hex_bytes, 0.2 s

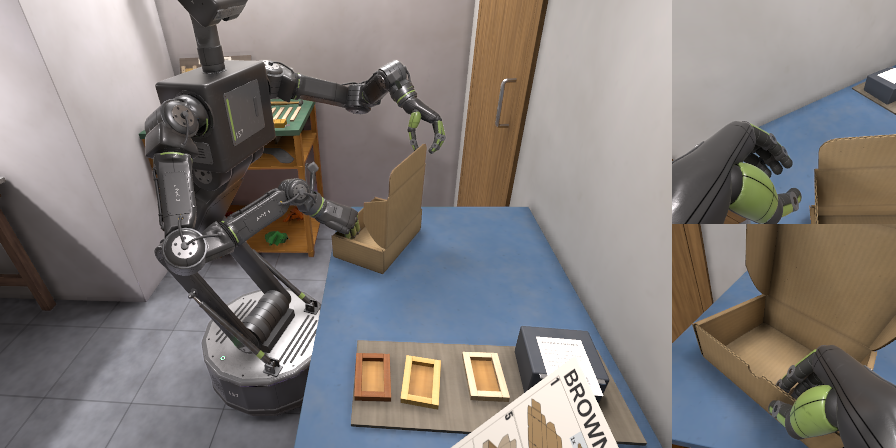R -6 648 973, 13 90 41, 96 -2 -27, 0, tips 19 41 123, 22 54 126, 3 48 124, -12 47 122, -28 49 109. L 211 446 1054, -12 89 -44, -97 0 26, 24, tips 15 -28 124, 21 -67 125, 4 -68 125, -12 -69 121, -28 -71 109. Base. Camera 694, -3 54 84, 100 6 0

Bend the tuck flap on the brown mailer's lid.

7FB802800800800800FFF80080080080080080080080080080080080080080080093376572F7606CD903B59800800800800800800800800800800800800800800800800800800
